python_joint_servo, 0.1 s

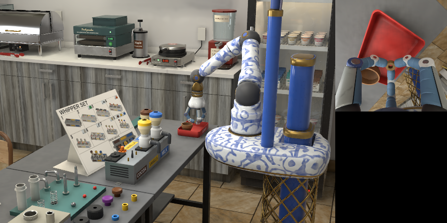R joints 85 51 58 116 -61 49 -171, 377 -264 48, 1 -1 -100, -100 0 -1, 17, tips 0 -18 132, 14 8 132, -13 8 132. Torso joints 538. Base. Camera -352 2005 818, 35 -89 -28, -93 -37 0
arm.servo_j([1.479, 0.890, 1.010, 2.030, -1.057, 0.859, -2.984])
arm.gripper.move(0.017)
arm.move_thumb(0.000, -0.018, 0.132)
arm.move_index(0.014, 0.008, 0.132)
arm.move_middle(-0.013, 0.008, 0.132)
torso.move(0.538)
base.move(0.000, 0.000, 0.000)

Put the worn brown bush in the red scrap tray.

arm.servo_j([1.467, 0.894, 1.002, 2.032, -1.064, 0.852, -2.971])
arm.gripper.move(0.002)
arm.move_thumb(0.000, -0.015, 0.131)
arm.move_index(0.010, 0.006, 0.130)
arm.move_middle(-0.009, 0.005, 0.130)
